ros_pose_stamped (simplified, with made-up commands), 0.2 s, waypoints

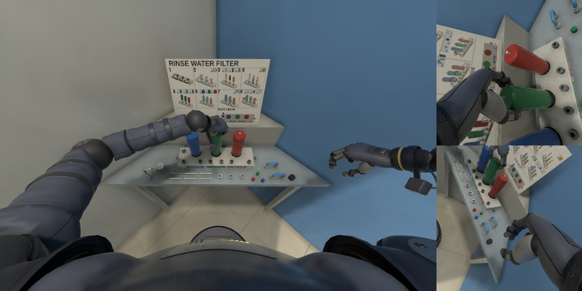R 343 -417 283, 0 0 -100, 79 61 0, 25, tips 15 27 125, 23 66 126, 7 67 126, -10 41 66, -21 39 60. L 567 10 193, 29 17 -94, -49 87 1, 50, tips 15 -12 125, 24 -78 125, 6 -77 125, -10 -43 56, -22 -42 51. Base. Head 0 55. Camera 122 0 737, 57 0 -82, 0 -100 0
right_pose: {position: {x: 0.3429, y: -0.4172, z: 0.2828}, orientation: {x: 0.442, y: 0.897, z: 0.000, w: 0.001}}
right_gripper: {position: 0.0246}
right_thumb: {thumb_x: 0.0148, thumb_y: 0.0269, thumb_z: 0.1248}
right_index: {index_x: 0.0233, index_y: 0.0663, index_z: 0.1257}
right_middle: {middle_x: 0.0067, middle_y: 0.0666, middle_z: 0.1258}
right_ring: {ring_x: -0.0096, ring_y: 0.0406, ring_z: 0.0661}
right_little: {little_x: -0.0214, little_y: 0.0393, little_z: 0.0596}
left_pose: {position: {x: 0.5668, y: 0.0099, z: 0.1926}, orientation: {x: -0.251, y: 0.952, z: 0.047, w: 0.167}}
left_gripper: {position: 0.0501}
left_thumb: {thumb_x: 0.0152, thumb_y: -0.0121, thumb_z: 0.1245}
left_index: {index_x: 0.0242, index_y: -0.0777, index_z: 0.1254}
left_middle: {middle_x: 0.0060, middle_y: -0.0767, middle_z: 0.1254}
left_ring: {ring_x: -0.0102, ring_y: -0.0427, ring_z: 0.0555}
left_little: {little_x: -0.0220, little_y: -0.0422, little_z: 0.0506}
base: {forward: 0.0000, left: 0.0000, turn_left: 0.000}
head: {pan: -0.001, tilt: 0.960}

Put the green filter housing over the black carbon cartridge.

right_pose: {position: {x: 0.3428, y: -0.4171, z: 0.2829}, orientation: {x: 0.442, y: 0.897, z: 0.000, w: 0.001}}
right_thumb: {thumb_x: 0.0149, thumb_y: 0.0268, thumb_z: 0.1248}
right_index: {index_x: 0.0231, index_y: 0.0669, index_z: 0.1257}
right_middle: {middle_x: 0.0067, middle_y: 0.0671, middle_z: 0.1258}
right_ring: {ring_x: -0.0096, ring_y: 0.0407, ring_z: 0.0658}
right_little: {little_x: -0.0212, little_y: 0.0393, little_z: 0.0597}
left_pose: {position: {x: 0.5665, y: 0.0097, z: 0.1895}, orientation: {x: -0.251, y: 0.952, z: 0.046, w: 0.171}}
left_gripper: {position: 0.0357}
left_thumb: {thumb_x: 0.0159, thumb_y: -0.0360, thumb_z: 0.1206}
left_index: {index_x: 0.0228, index_y: -0.0664, index_z: 0.1232}
left_middle: {middle_x: 0.0064, middle_y: -0.0646, middle_z: 0.1222}
left_ring: {ring_x: -0.0105, ring_y: -0.0421, ring_z: 0.0559}
left_little: {little_x: -0.0216, little_y: -0.0422, little_z: 0.0505}
